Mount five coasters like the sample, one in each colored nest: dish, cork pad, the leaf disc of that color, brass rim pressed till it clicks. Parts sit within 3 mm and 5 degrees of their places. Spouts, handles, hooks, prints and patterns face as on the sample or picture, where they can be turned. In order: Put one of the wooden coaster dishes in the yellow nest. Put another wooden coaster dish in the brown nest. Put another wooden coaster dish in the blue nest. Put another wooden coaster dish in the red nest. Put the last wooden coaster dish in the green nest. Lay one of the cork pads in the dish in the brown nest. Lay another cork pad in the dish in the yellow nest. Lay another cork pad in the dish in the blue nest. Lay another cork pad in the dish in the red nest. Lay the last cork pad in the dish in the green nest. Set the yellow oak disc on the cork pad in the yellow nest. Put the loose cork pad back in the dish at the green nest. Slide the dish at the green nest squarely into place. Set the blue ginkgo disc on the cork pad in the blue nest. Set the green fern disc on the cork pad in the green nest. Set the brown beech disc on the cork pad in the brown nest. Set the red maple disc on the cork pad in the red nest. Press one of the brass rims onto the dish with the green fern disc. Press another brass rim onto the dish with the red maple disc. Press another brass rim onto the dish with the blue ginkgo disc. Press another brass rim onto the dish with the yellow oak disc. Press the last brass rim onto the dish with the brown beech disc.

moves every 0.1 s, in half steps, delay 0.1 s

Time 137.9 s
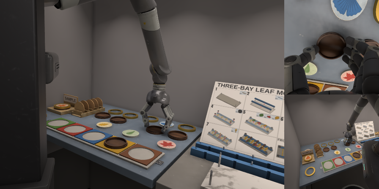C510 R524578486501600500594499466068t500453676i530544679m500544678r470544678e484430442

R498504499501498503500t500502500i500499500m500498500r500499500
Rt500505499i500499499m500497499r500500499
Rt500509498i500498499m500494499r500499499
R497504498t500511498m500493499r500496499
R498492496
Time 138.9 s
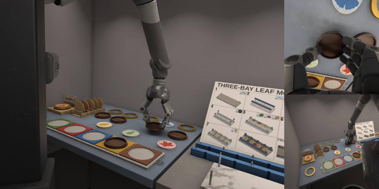C510 R522570478500600501595500467059t500461676i530536677m500543678r470537678e482419434

R473498390e500462442
R471500386e501468441
R469500388e499470444
R469500388e498472446
R471500389e499476444
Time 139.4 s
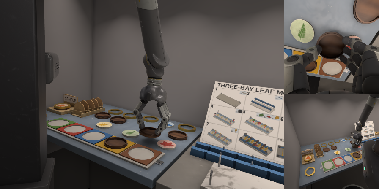C510 R514569447500600501595500468059t500461676i530536677m500543678r470537678e481410418

R471502389e500480442
R474504403e502486451
R479508423e504494462
R488516453e510506482
R496522481e514514500
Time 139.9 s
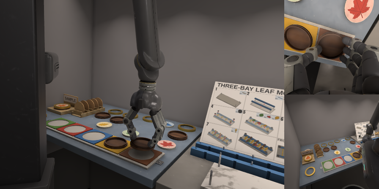C510 R507570421500600501595500467059t500461676i530536677m500543678r470537678e482407406

R499516494e510512507
Re502504504
hold
hold
R500504500
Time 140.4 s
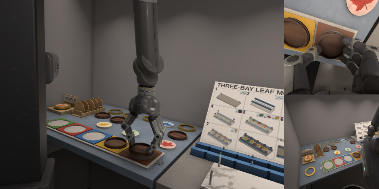C510 R507573420500600500595500467059t500461676i530536677m500543678r470537678e484409407

R500508500
R500510500
R500510500
R500510500
R500510500
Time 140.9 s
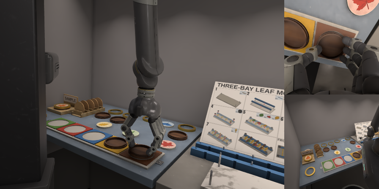C510 R507575420500600500595501467059t500461676i530536677m500543678r470537678e485411408

hold
R500504500
hold
R500502500500500500500
hold
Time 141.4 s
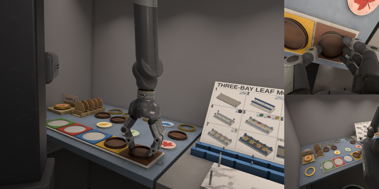C510 R507576420500600500594500467059t500460676i530536677m500543678r470536677e485411409

Ri500498500
R500500500t500505499i500501500m500495500r500501500
R500498500t500497500i500506501m500499500r500506501
R500496500t500491500i500510500m500503500r500510500
R500494500t500490501i500509501m500504500
R502484501t500492500i500506500
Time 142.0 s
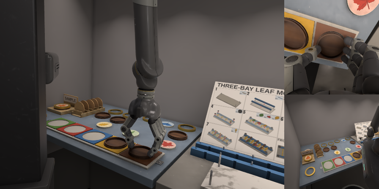C510 R507575420500600500594500467066t500455676i530544678m500544678r470544678e485411408

R506476506500496500500t500496500r500502500
R519476525500484500500t500499500
R536482546500470500500
R555492568500454500500
R567500583500444500500
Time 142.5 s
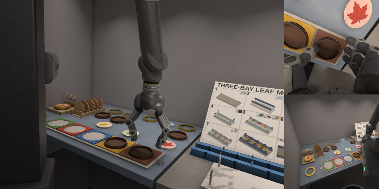C510 R515571430500600500599500489072t500451676i530547678m500546678r470546678e484410408

R572500590500440500500e533540505
R572500590500440500500e535546505
R573500588500440500500e534550511
R571500591500440500500e532554517
R571500591501440498500
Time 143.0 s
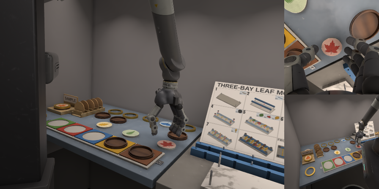C510 R535571455499600499589501546072t500451676i530547678m500546678r470546678e494423411

R570502586501442498500
R556508571501452498500
R541516554501464498500
R524524528501480498500
R509526511501492498500
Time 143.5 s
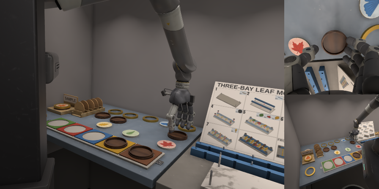C510 R549574472499600499564501577072t500451676i530547678m500546678r470546678e500439418

R503516502
R500504500
hold
hold
hold
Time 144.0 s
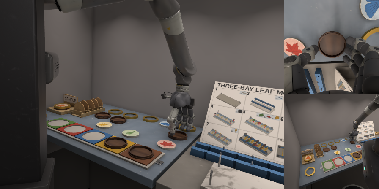C510 R549576472500600500563500577072t500451676i530547678m500546678r470546678e500440419

hold
R502506501
R502512504t500504500i500496500m500496500r500496500
R502512504t500503500i500498500m500498500r500499500
R500510500t500503500i500497500m500497500r500497500
R498506499t500510500i500490500m500490500r500490500
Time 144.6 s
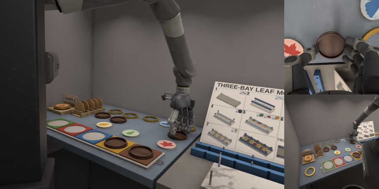C510 R550578473500600500563500577067t500454676i530545678m500544678r470544678e501442419

Rt500503500i500499500m500499500r500499500
Rt500507499i500497500m500495500r500497500
Rt500512498i500495499m500492499r500495499
Rt500513497i500493499m500491499r500493499
R498502499
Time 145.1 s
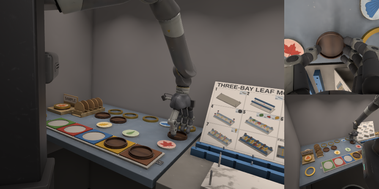C510 R549578472500600500563500577059t500460676i530536677m500542678r470536677e500442419

R498490499
R491474499
R473458494t500510498
R450452488e480442479
R420468482
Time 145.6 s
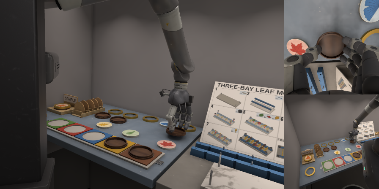C510 R543571471500600500563500577059t500461675i530536678m500543678r470537677e497433417

R399488478
R387498477
R383498477
R385500473e463452509
R384500475
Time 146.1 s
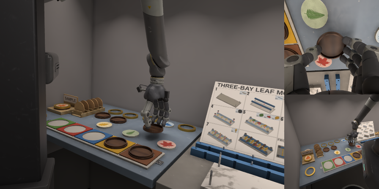C510 R513569465501600500563499577059t500461675i530536678m500543678r470537677e487416418

R384500475
R386500476
R385500473
R387500475
R397500477
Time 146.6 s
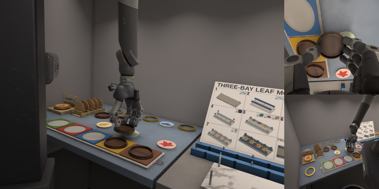C510 R481569458500600500563500577059t500461675i530536678m500543678r470537677e471405430

R410500480
R417502483
R426504484
R434508484
R456516490
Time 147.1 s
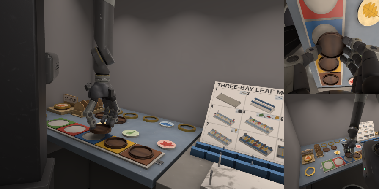C510 R459570453500600500563500577059t500461675i530536678m500543678r470537677e453402445

R479522495
R494516498
hold
hold
R500504500
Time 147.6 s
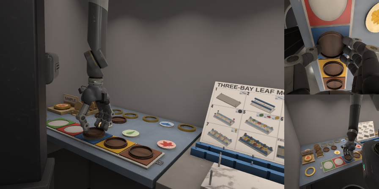C510 R456573452500600500563500577059t500461675i530536678m500543678r470537677e450405451

R500508500e490510518
R500510500e491512520
R500512500e496512517
R501512498e497514515
R500510500e496512514
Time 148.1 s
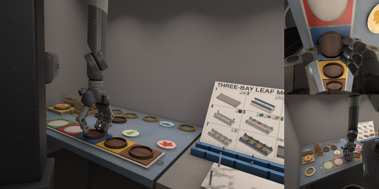C510 R456576453500600500563500577059t500461675i530536678m500543678r470537677e448408456

R498506499e496508509
R498504499e499504504
R500504500500500500500e503504502
hold
hold
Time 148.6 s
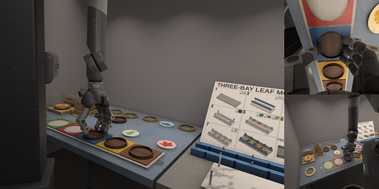C510 R456576453500600501563499577059t500461675i530536677m500543678r470537677e447409457

R498500499m500491499
R498498499t500505499i500501500m500494499r500501500
R500496500t500497500i500506500m500500499r500506500
R500494500t500491501i500510501m500503500r500509501
R501486503t500490501m500504500r500509501
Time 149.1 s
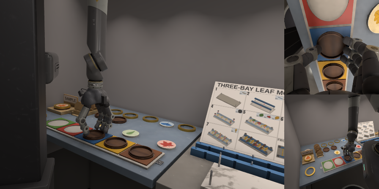C510 R456576453500600500563500577061t500459676i530541678m500543678r470541678e448408456

R502476508t500492500i500506500
R509476530t500496500
R516482554
R525490582
R530498599
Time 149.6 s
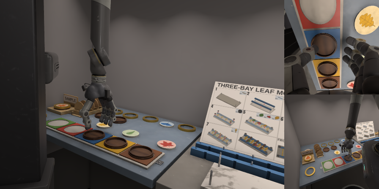C510 R460570464500600500563500577072t500451676i530546678m500546678r470546678e455404446

R531500605
R531500608
R531500608e538538508
R529500607
R531500605
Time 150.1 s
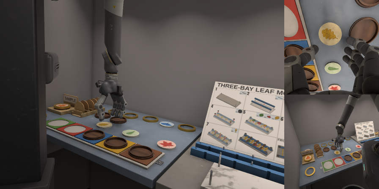C510 R469570494500600499564501577072t500451676i530547678m500546678r470546678e466414448

R530502602
R525510584
R518518563
R510524536
R504526515
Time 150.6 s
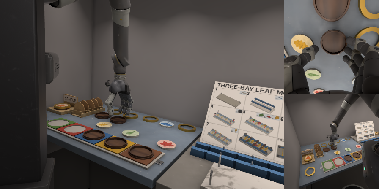C510 R475574514500600499563501577072t500451676i530547678m500546678r470546678e469426456

R501516503
hold
hold
hold
R502506501
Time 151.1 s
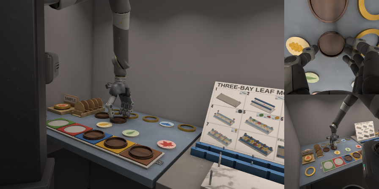C510 R475576515500600500563500577072t500451676i530547678m500546678r470546678e469427457

R502512501t500504500i500496500m500496500r500496500
R500514500t500503500i500498500m500498500r500498500
R500510500t500503500i500497500m500497500r500497500
R501504498t500510500i500490500m500490500r500490500
Rt500503499i500499500m500499500r500498499
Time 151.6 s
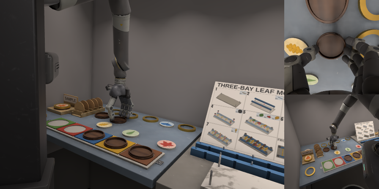C510 R475578515500600500563500577066t500454676i530542678m500543678r470542679e469429458

Rt500508499i500497500m500496500r500497499
Rt500511498i500496499m500493499r500495499
R498504499t500512498i500493499m500492499r500493499
R498502499t500511498
R498490499
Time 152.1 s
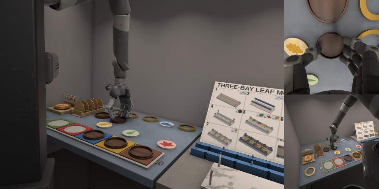C510 R475578515500600500563500577059t500460676i530535677m500542678r470537677e469429458

R496476495
R485460483
R471454468e490452472
R451466448
R433486431
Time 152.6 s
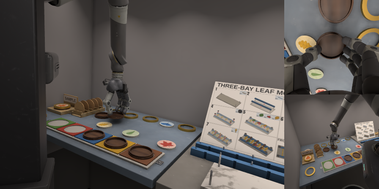C510 R468569508500600500563499577059t500460676i530535677m500542678r470537678e466418452

R423496421
R421498420
R424500420
R425500418
R423500417
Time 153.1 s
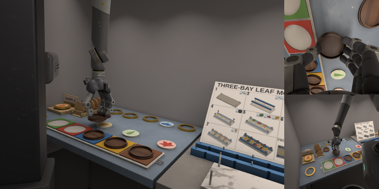C510 R447569486500600501563499577059t500460676i530535677m500542678r470537678e450406453

R425502421
R435504432
R449510447
R470518470
R487522487
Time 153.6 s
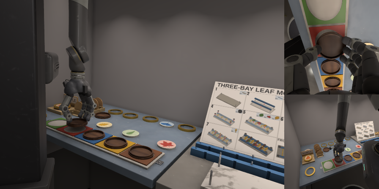C510 R431571469500600501563499577059t500460676i530535677m500542678r470537678e429404459

R496514495
R500504500
R500500500
hold
hold
R500504500
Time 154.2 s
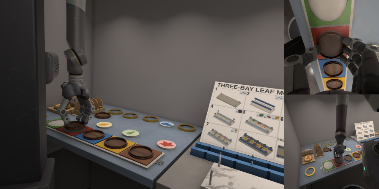C510 R431573469500600500563500577059t500460676i530535677m500542678r470537678e427405461

R500508500
R500510500
R500512500
R500512500
R500510500
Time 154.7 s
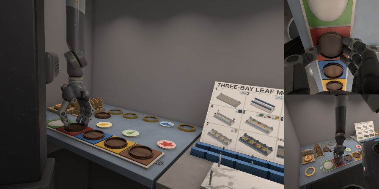C510 R431576469500600500563500577059t500460676i530535677m500542678r470537678e426408464

R500506500
hold
hold
R500500500t500509498i500500501m500492499r500498500
R500498500t500502499i500505500m500497499r500503500
R500496500t500494500i500509500m500502500r500508500
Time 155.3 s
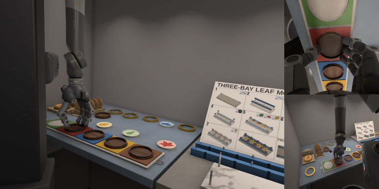C510 R431576469500600500563500577059t500460675i530535678m500543678r470537678e425408464

R500494500t500491500i500511500m500504500r500509500
R501482503t500490500
R504474512t500494500
R514476543
R525484574e582502475
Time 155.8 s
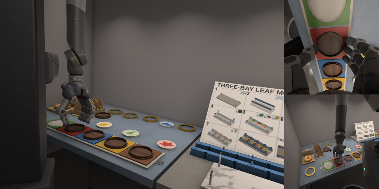C510 R431572471500600500563500577071t500451675i530546678m500546678r470545678e431404459

R533492602
R537498617
R537500621
R537502621
R538502619
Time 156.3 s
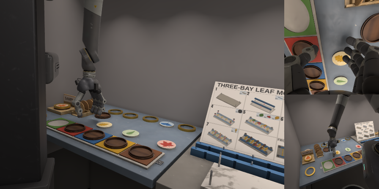C510 R441570501500600499563500577072t500451675i530547678m500546678r470546678e451414460

R537502617
R533506604
R525514584e517552526
R513524552
R507528522
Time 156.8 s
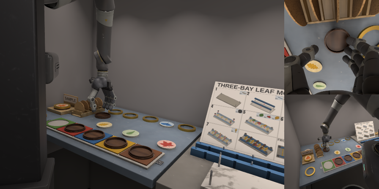C510 R450573529500600499564501577072t500451675i530547678m500546678r470546678e456428467

R501518506
hold
hold
hold
hold
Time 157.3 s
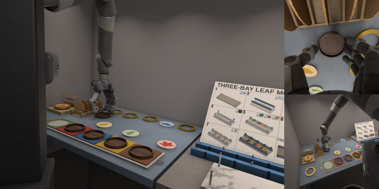C510 R450576530500600500563500577072t500451675i530547678m500546678r470546678e456430468

R503508499
R504514501t500504500i500496500m500496500r500497500
R502514501t500503500i500498500m500498500r500499500
R500508500i500497500m500497500r500497500
R498504499t500510500i500490500m500490500r500490500
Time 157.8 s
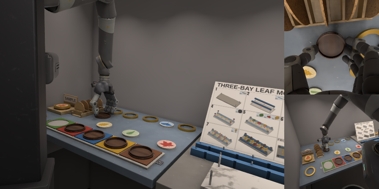C510 R451579530500600500563500577068t500453675i530545678m500544678r470545678e456432469

Rt500512500i500488500m500488500r500488500
Rt500502500i500499500m500498500r500500501
Rt500506499i500499500m500496499r500499500
Rt500510498i500498499m500493499r500498499
R498502499t500512498i500495499m500492499r500495499
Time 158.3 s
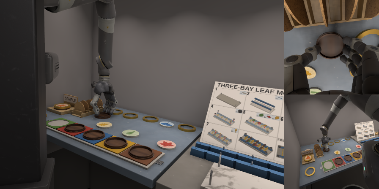C510 R451578530500600500563500577059t500459675i530538678m500541678r470538678e456432469

R499490497
R500472493
R500456476
R497454450
R489470423
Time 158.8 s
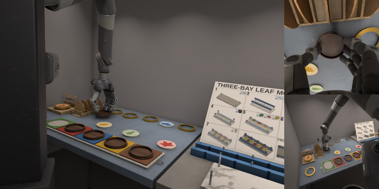C510 R451572526500600500563500577059t500460675i530536677m500542678r470536678e456423464

R473488404
R443498409e472454481
R414500423
R402500434
R400500437
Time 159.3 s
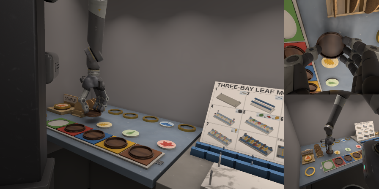C510 R436569503500600501563499577059t500460675i530536677m500542678r470536678e444411460

R400500437
R402500439
R411504445
R428508456
R456516473
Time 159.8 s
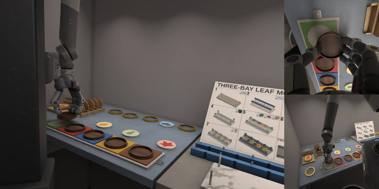C510 R410570488500600500564499577059t500460675i530536677m500542678r470536678e419405463

R482522488
R495516497
hold
R500500500
hold
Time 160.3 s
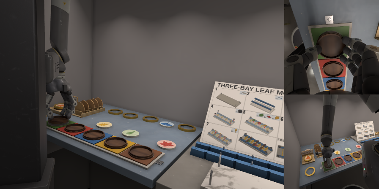C510 R406573485500600500563500577059t500460675i530536677m500542678r470536678e415407465

hold
R500504500
R501508498
R501510498
R500510500
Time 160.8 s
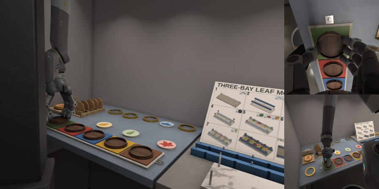C510 R406574485500600500563500577059t500460675i530536677m500542678r470536678e414409466

R500512500
R500512500
hold
hold
R500502500t500509498i500499500m500492499r500498499
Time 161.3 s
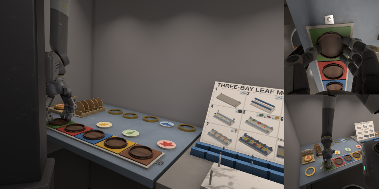C510 R406576485500600500564500577059t500460676i530535677m500542678r470536678e413410467

R500498500t500502500i500504501m500497500r500503500
R500496500t500494500i500509501m500502500r500508500
R501494498t500501500i500500501m500499499r500500501
R501482498t500505500i500495500m500497500r500496500
R500466500t500511498i500491499m500494499r500491499e531474475
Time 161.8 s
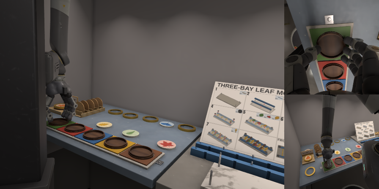C510 R406575485500600500563500577060t500459676i530539678m500542678r470540678e414408466

R503442507t500502500i500497500m500497500r500497500
R508422520500498500500t500507500i500491500m500491500r500492500
R519422544500496500500t500510501i500489500m500489500r500489500
R528436569499496502500i500488500m500489500r500488500
R537462592499494502500t500511500i500489500m500489500r500489500
